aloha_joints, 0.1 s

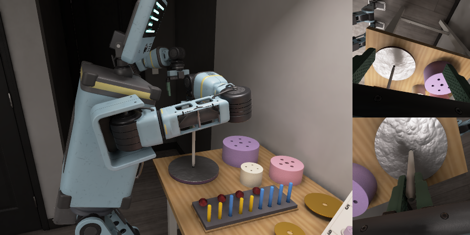R joints 117 13 -87 108 100 -92 -159, 364 9 1077, 0 0 -100, -96 27 0, 13. L joints 133 63 -92 112 115 -98 -37, 407 289 1174, 1 -16 -99, 100 0 0, 110. Torso joints 472. Base. Camera -67 -913 1478, 33 88 -33, 93 -36 -1
[2.329, 1.096, -1.599, 1.947, 2.005, -1.705, -0.654, 1.00, 2.047, 0.227, -1.517, 1.889, 1.754, -1.610, -2.767, 0.12, 0.472, 0.000, 0.000, 0.000]

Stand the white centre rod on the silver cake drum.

[2.329, 1.096, -1.599, 1.947, 2.005, -1.705, -0.654, 1.00, 2.035, 0.228, -1.527, 1.894, 1.739, -1.602, -2.765, 0.08, 0.472, 0.000, 0.000, 0.000]
